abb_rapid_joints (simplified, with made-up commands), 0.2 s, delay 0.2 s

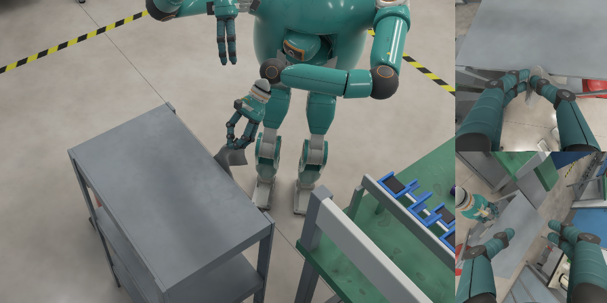R joints 111 65 -32 95 85 -107 51, 528 -192 1297, 58 19 -79, 80 1 59, 55, tips 0 -36 146, 12 35 147, -12 35 147. L joints 103 21 -72 93 -131 71 -34, 527 -182 975, 56 -38 -74, -65 -76 -10, 0, tips 0 6 147, 12 -9 148, -12 -12 146. Torso joints 447. Camera 1505 -39 2152, -62 -10 -78, -17 99 1
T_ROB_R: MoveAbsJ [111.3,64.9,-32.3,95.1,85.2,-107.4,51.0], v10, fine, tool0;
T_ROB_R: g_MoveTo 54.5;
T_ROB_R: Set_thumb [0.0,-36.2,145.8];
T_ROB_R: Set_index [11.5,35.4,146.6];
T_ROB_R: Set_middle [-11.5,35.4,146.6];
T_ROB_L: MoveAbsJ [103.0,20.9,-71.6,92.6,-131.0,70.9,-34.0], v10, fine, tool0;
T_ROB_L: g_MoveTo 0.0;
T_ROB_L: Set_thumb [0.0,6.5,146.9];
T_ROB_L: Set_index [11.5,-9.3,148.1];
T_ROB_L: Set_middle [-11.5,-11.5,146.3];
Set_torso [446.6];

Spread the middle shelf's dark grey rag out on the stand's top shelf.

T_ROB_R: MoveAbsJ [94.8,71.8,-26.7,117.0,74.1,-93.3,80.2], v500, fine, tool0;
T_ROB_R: g_MoveTo 37.4;
T_ROB_R: Set_thumb [0.0,-24.4,144.0];
T_ROB_R: Set_index [11.5,26.3,145.4];
T_ROB_R: Set_middle [-11.5,26.3,145.4];
T_ROB_L: MoveAbsJ [106.6,29.9,-66.8,90.2,-122.2,67.4,-47.3], v300, fine, tool0;
T_ROB_L: Set_thumb [0.0,-13.9,136.3];
T_ROB_L: Set_index [11.5,8.2,140.5];
T_ROB_L: Set_middle [-11.5,0.0,142.0];
